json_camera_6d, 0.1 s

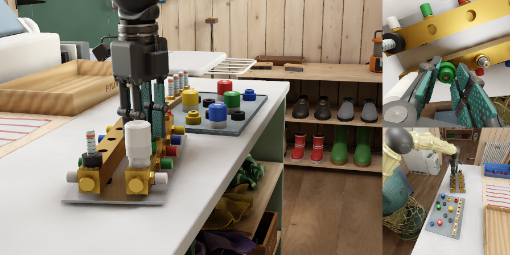R -78 1 910, 3 96 28, 65 -23 72, 27. Camera 350, -2 -96 -28
{"arm": {"position": [-0.078, 0.001, 0.910], "rotation": [-0.758, -0.157, 0.633, 0.651, -0.231, 0.723], "gripper": 0.027}}

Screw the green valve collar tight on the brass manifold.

{"arm": {"position": [-0.077, 0.001, 0.910], "rotation": [-0.764, -0.155, 0.626, 0.644, -0.233, 0.729], "gripper": 0.035}}
